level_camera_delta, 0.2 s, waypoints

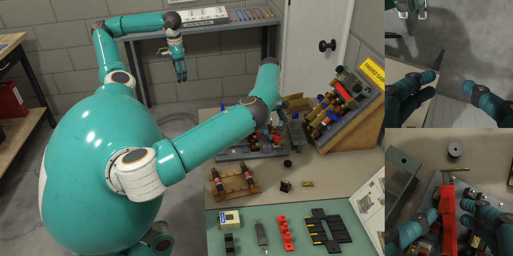R 214 710 897, 2 94 -34, -87 -16 -47, 28, tips 0 -23 145, 12 22 147, -12 22 147. L -119 603 1206, 0 100 0, -30 0 95, 34, tips 0 26 145, 12 -25 147, -12 -25 147. Base. Camera 772, -6 59 81, 99 11 0

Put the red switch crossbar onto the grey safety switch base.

R500503499502500499493t500505500i500495500m500494500 L500500500500500500501t500499500i500500500m500501500 B500500500
